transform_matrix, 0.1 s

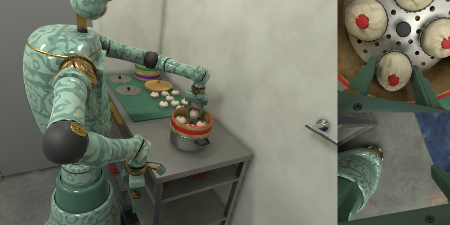R 239 -380 892, -1 0 -100, 1 -100 0, 110. L 564 40 991, 1 -1 -100, -90 43 -1, 51. Base. Camera 176 -1009 1579, 21 86 -47, 98 -18 10
right matrix: 1.000 0.008 -0.008 0.239 0.008 -1.000 -0.004 -0.380 -0.008 0.004 -1.000 0.892; gripper: 0.110
left matrix: -0.431 -0.902 0.010 0.564 -0.902 0.431 -0.006 0.040 0.001 -0.012 -1.000 0.991; gripper: 0.051
base: 0.000 0.000 0.000

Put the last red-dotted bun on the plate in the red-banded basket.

left matrix: -0.432 -0.902 0.017 0.564 -0.902 0.432 -0.009 0.041 0.000 -0.019 -1.000 0.974; gripper: 0.050
